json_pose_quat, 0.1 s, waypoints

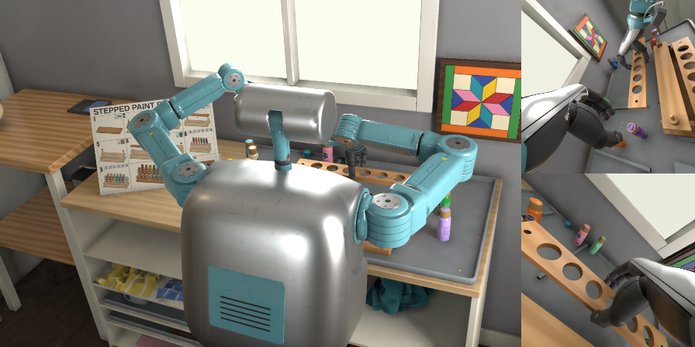R 541 -42 145, 1 0 -100, 100 0 1, 52, tips 15 12 124, 23 79 126, 7 79 125. L 543 220 241, 0 0 -100, -64 77 0, 33, tips 15 -23 125, 24 -71 125, 7 -71 125. Base. Camera -887 -479 1082, 75 40 -53, 41 -91 -10
{"right": {"position": [0.541, -0.042, 0.145], "rotation": [0.004, 0.707, 0.707, 0.004], "gripper": 0.052, "thumb": [0.015, 0.012, 0.124], "index": [0.023, 0.079, 0.126], "middle": [0.007, 0.079, 0.125]}, "left": {"position": [0.543, 0.220, 0.241], "rotation": [0.001, 0.340, -0.941, 0.000], "gripper": 0.033, "thumb": [0.015, -0.023, 0.125], "index": [0.024, -0.071, 0.125], "middle": [0.007, -0.071, 0.125]}, "base": [0.000, 0.000, 0.000]}

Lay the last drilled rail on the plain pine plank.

{"right": {"position": [0.481, -0.012, 0.171], "rotation": [0.003, 0.704, 0.710, -0.001], "gripper": 0.038, "thumb": [0.016, 0.023, 0.124], "index": [0.023, 0.073, 0.125], "middle": [0.007, 0.073, 0.124]}, "left": {"rotation": [0.003, 0.334, -0.943, 0.000], "gripper": 0.032}, "base": [0.000, -0.001, 0.000]}
